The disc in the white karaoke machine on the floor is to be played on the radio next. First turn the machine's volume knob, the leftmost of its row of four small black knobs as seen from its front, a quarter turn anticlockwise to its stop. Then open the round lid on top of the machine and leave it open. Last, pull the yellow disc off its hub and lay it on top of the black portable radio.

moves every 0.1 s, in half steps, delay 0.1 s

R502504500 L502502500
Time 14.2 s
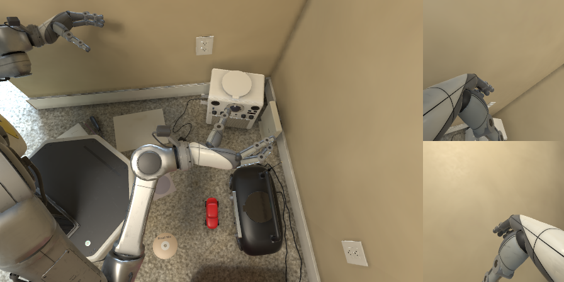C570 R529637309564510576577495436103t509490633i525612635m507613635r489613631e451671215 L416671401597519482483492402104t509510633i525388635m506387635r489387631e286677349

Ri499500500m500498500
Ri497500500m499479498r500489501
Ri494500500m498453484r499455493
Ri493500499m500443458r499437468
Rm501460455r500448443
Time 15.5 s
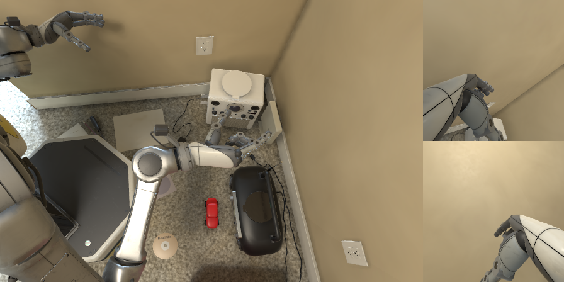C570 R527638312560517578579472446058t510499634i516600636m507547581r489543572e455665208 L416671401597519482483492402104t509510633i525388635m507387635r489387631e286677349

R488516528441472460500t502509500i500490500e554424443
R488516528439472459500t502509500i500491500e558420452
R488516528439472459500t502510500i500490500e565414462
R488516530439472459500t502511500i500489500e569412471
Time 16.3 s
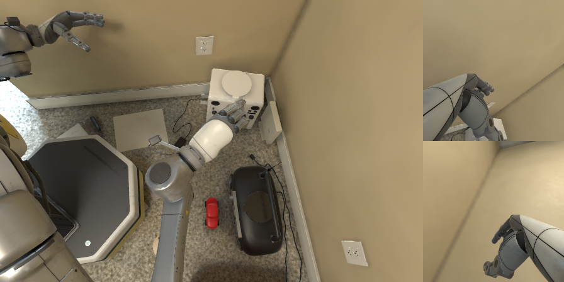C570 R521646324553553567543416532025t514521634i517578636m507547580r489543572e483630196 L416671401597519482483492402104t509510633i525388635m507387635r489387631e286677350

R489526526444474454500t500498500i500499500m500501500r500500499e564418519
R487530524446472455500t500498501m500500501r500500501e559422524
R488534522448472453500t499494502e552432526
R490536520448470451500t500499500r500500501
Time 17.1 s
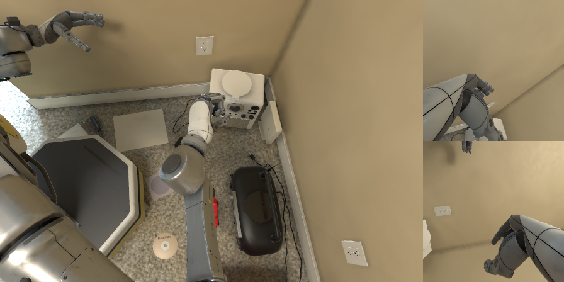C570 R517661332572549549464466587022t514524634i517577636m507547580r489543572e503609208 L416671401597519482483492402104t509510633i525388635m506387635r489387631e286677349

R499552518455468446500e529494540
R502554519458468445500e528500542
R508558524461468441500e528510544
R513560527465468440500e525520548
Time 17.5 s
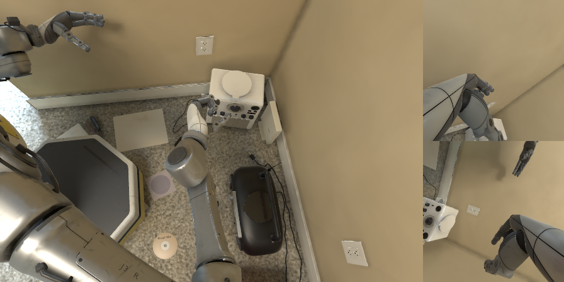C570 R517672337578532554440516578022t514523634i517577636m507547580r489543572e509610217 L416671401597519482483492402104t509510633i525388635m507387635r489387631e286677349

R514560533466464442500
R513558539466460444500
R514556543468456447500
R511554547469450451500
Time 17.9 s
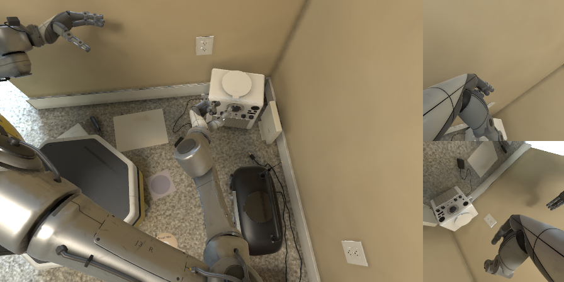C570 R519683346569514571437560550022t514523634i517577636m507547580r489543572e514614228 L416671401597519482483492402104t509510633i525388635m507387635r489387631e286677349

R512552543468446457500
R513550535466444463500
R515548525465442469500
R515544517464442475500
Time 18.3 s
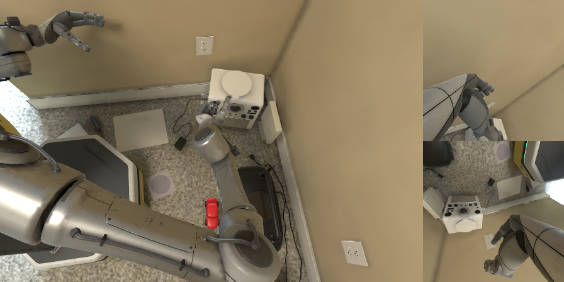C570 R520694355538517591448585506022t514523634i517577636m507547580r489543572e519614240 L416671401597519482483491402104t509510633i525388635m507387635r489387631e286677349

R514538511465448481500
R513532509470456486500
R509524506480470490500
hold
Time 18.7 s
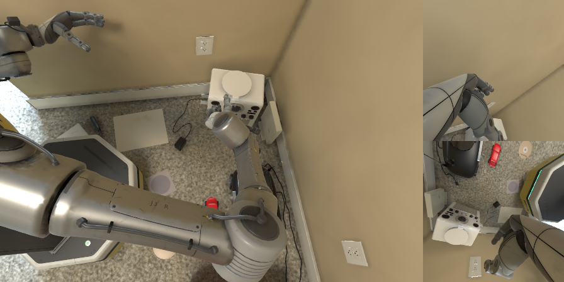C570 R521701357510533594462589473022t514523634i517577636m507547580r489543572e521612249 L416671401597519482483491402104t509510633i525388635m507387635r489387631e286677349

hold
hold
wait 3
R502504500
R502506500
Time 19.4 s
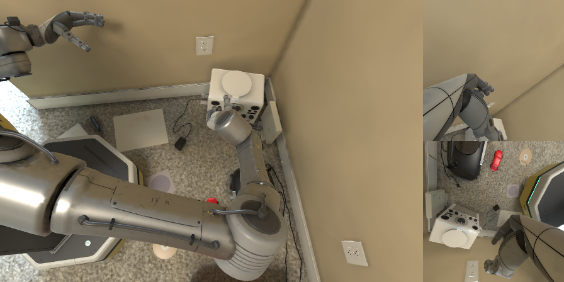C570 R522702357510534594463588472022t514523634i517577636m507547580r489543572e522612250 L416671401597519482483491402104t509510633i525388635m507387635r489387631e286677349

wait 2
R502502500
hold
R502506500 L502506500
R500514500e498514498 L502514500e500510500
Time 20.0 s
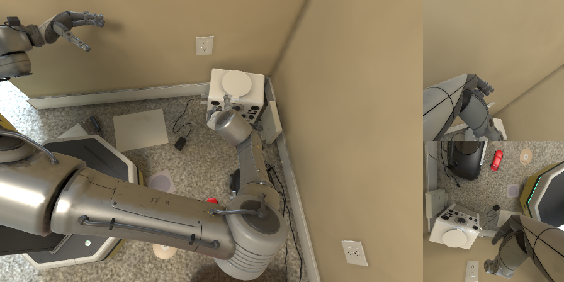C570 R522702357510534594463588472022t514523634i517577636m507547580r489543572e522613250 L416671401597519482483491402104t509510633i525388635m507387635r489387631e286677349

R500522500e498524498 L502520498e500520502
R502530498e500528500 L502528498e500528502
R502536500e500532500 L502534500e500534502
R502544500e500540500 L500542500e500540500
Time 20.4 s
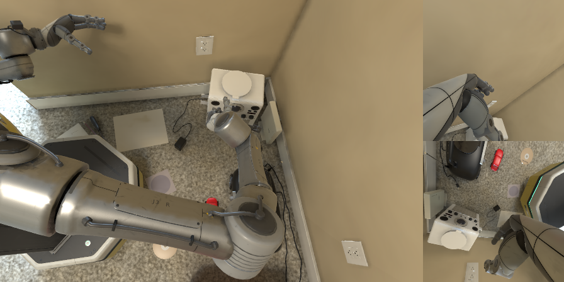C570 R522707357510534594463588472022t514523634i517577636m507547580r489543572e521619249 L416676401597519482483492402104t509510633i525388635m506387635r489387631e286683349

R500550500e500546500 L500548500e501544496
R502554498e498550502 L502554500e501544494
R502552498e498546502 L502552498e501542496
R502544500e500542500 L500544498e500540498
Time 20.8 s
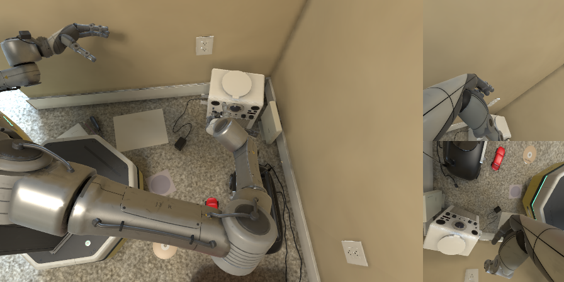C570 R522718357510534594463588472022t514523634i517577636m507547580r489543572e521630250 L416687401597519482483492402104t509510633i525388635m506387635r489387631e286692348

R500540500e500538500 L500540500e500540500
R500542500e500538500 L502542500e500540500
R502542500e500538500 L502540500e500540502
R502542498e500540500 L502540500e500540502
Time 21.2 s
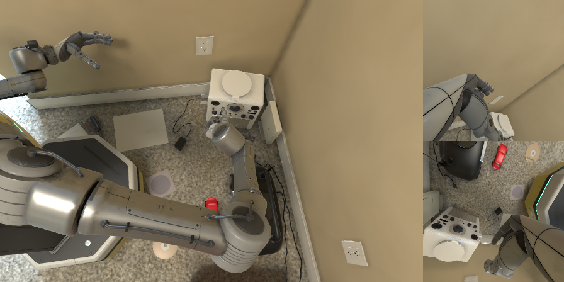C570 R521727357510534594463588472022t514523634i517577636m507547580r489543572e521638250 L416696401597519482483491402104t509510633i525388635m506387635r489387631e286701348

R502540498e500538500 L500540500e500540502
R502544500e500540500 L500544500e500542500
R502546500e500544502 L502546500e500542500
R500544500e500540500 L502544498e500540500
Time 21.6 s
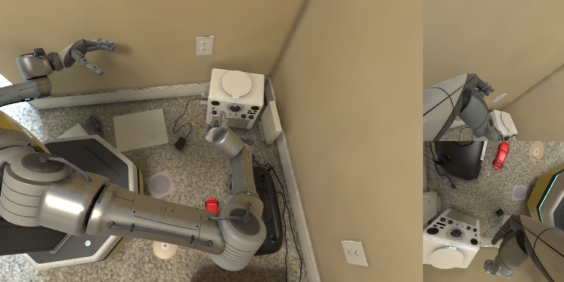C570 R522736357510534594463588472022t514523634i517577636m507547580r489543572e521648250 L416705401597519482483491402104t509510633i525388635m506387635r489387631e286710348

R500542500e500538500 L500540498e500540500
R500544500e500540500 L500542500e500540500
R502544498e500540500 L502542500e500540500
R502542500e500538500 L502540500e500540500
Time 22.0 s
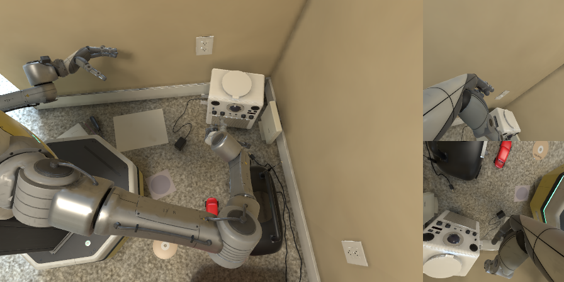C570 R522745357510534594463588472022t514523634i517577636m507547580r489543572e521656250 L416714401597519482483491402104t509510633i525388635m506387635r489387631e286719348

R500540500e500538500 L502540500e500540502
R500542500e500540500 L500542500e500540500
R502542498e500540500 L500542498e500540500
R502544500e500540500 L502542498e500540500
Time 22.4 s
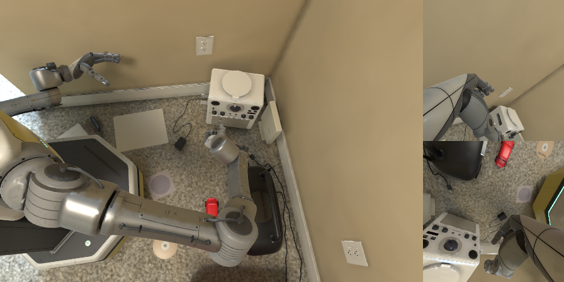C570 R522754357510534594463588472022t514523634i517577636m507547580r489543572e521665249 L416723401597519482483491402104t509510633i525388635m507387635r489387631e286728348

R500544500e500540502 L502544500e500540500
R500544500e500540500 L500542500e500540500
R500542500e500540500 L500540500e500540500
R500542500e500538500 L500540500e500540502
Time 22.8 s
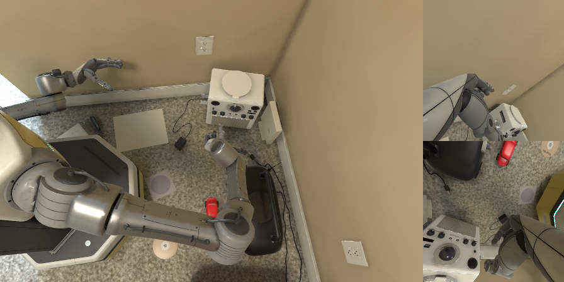C570 R522763357510534594463588472022t514523634i517577636m507547580r489543572e521674250 L416732401597519482483491402104t509510633i525388635m507387635r489387631e286737348

R502542500e500538500 L502542500e500540502
R502542498e500538500 L502542500e500540502
R500542498e500540500 L500542500e500540500
R500542500e500540500 L500542500e500540500
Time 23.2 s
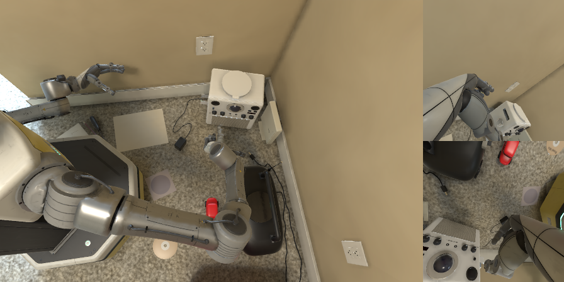C570 R522771357510534594463588472022t514523634i517577636m507547580r489543572e521683249 L416741401597519482483491402104t509510633i525388635m507387635r489387631e286746348

R500544500e500540500 L502542500e500540500
R502540500e500538500 L502538498e500540502
R502532500e502532498 L500530498e498538508
R500524500e502522500 L500522500e498530508
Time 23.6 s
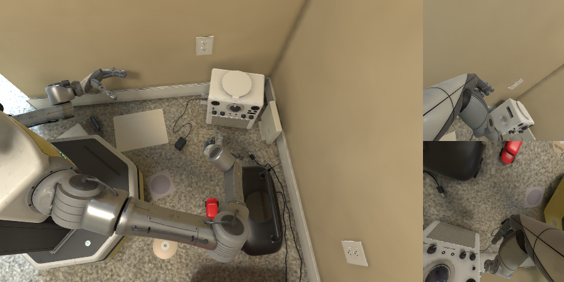C570 R522780357510534594463588472022t514523634i517577636m507547580r489543572e521691249 L416749401597519482483491402104t509510633i525388635m506387635r489387631e286755349

R500516500e502514500 L500516500e499518504
R500510500 Le500506500
hold
hold
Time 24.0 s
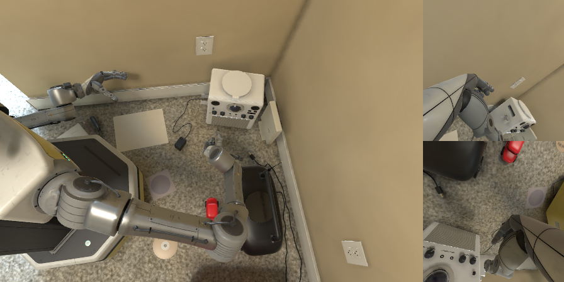C570 R522782357510534594463588472022t514523634i517577636m507547580r489543572e521693249 L416751401597519482483492402104t509510633i525388635m507387635r489387631e286757350

L502504500
hold
R500506502500500502500
R498520520505502515500
R497538544511506529500
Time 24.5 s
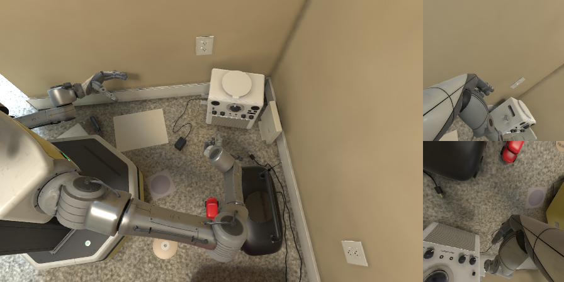C570 R522782358509534594461588472022t514523634i517577636m507547580r489543572e521697250 L416751401597519482483491402104t509510633i525388635m507387635r489387631e286757350

R497552558517512540500
R495556566518514544500
R494556562518512542500
R495550558517512538500
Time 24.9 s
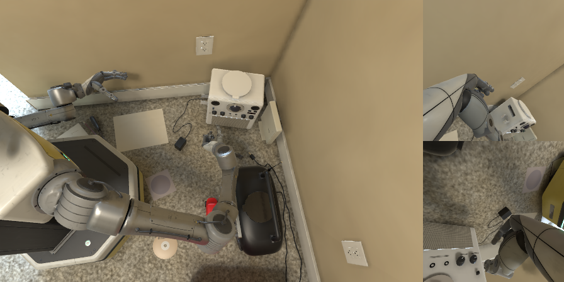C570 R520792371507526596434574485022t514523634i517577636m507547580r489543572e511722257 L416751401597519482483491402104t509510633i525388635m507387635r489387631e286757350

R495542548514510533500
R495534538511508527500
R497520524508506514500
hold
